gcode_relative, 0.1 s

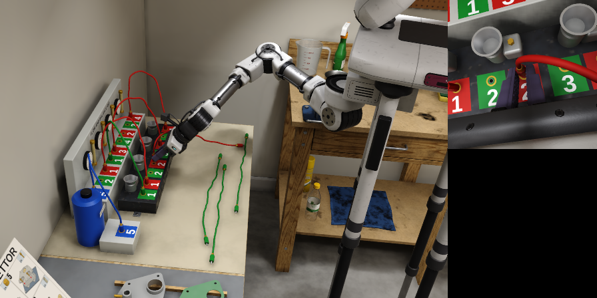R 828 147 78, 66 17 -73, 25 -97 1, 12. Base. Camera 166 1473 1087, 25 -80 -55, -94 -33 5

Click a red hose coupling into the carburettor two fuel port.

G91 G1 X-0.2 Y0.3 Z-4.8 A0.0 B0.0 C0.0 S0.1
